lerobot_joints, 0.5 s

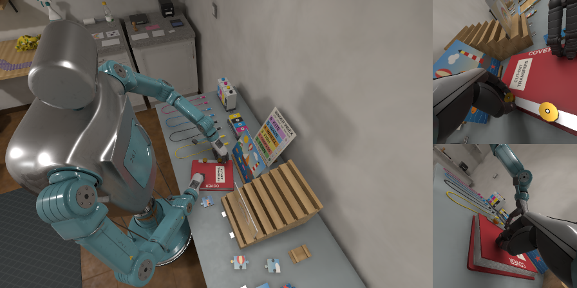R joints 20 28 -72 91 5 -4 23, 335 37 38, 25 45 -86, 42 75 51, 0, tips 16 47 122, 25 50 126, 6 49 125. L joints 33 38 -61 91 43 -41 4, 443 152 44, 1 1 -100, -73 68 0, 18, tips 18 -31 124, 23 -68 126, 6 -60 125. Torso joints 475. Base. Camera 362 -462 1020, 6 59 -80, 100 -8 1
{"right_j1.pos": 20.2, "right_j2.pos": 28.1, "right_j3.pos": -71.7, "right_j4.pos": 90.7, "right_j5.pos": 5.2, "right_j6.pos": -3.9, "right_j7.pos": 23.1, "right_grip.pos": 0, "right_thumb_x.pos": 15.9, "right_thumb_y.pos": 46.9, "right_thumb_z.pos": 122.2, "right_index_x.pos": 25.1, "right_index_y.pos": 50.3, "right_index_z.pos": 125.6, "right_middle_x.pos": 6.4, "right_middle_y.pos": 49.0, "right_middle_z.pos": 125.3, "left_j1.pos": 32.5, "left_j2.pos": 38.5, "left_j3.pos": -60.9, "left_j4.pos": 91.1, "left_j5.pos": 43.3, "left_j6.pos": -41.3, "left_j7.pos": 3.6, "left_grip.pos": 18, "left_thumb_x.pos": 18.4, "left_thumb_y.pos": -31.4, "left_thumb_z.pos": 124.3, "left_index_x.pos": 22.9, "left_index_y.pos": -68.0, "left_index_z.pos": 126.0, "left_middle_x.pos": 5.7, "left_middle_y.pos": -60.0, "left_middle_z.pos": 125.0, "t1.pos": 475.0, "forward.pos": 0.0, "left.pos": 0.0, "turn_left.pos": 0.0}

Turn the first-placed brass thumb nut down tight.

{"right_j1.pos": 20.2, "right_j2.pos": 28.0, "right_j3.pos": -71.9, "right_j4.pos": 90.2, "right_j5.pos": 5.2, "right_j6.pos": -3.7, "right_j7.pos": 23.1, "right_grip.pos": 0, "right_thumb_x.pos": 15.9, "right_thumb_y.pos": 47.8, "right_thumb_z.pos": 122.0, "right_index_x.pos": 22.9, "right_index_y.pos": 45.0, "right_index_z.pos": 123.6, "right_middle_x.pos": 6.0, "right_middle_y.pos": 45.2, "right_middle_z.pos": 123.4, "left_j1.pos": 19.8, "left_j2.pos": 29.1, "left_j3.pos": -48.6, "left_j4.pos": 97.5, "left_j5.pos": 8.2, "left_j6.pos": -59.0, "left_j7.pos": 42.5, "left_grip.pos": 36, "left_thumb_x.pos": 16.1, "left_thumb_y.pos": -21.6, "left_thumb_z.pos": 124.3, "left_index_x.pos": 23.1, "left_index_y.pos": -74.0, "left_index_z.pos": 125.6, "left_middle_x.pos": 6.4, "left_middle_y.pos": -71.7, "left_middle_z.pos": 125.0, "t1.pos": 475.0, "forward.pos": -0.1, "left.pos": -0.1, "turn_left.pos": 0.0}
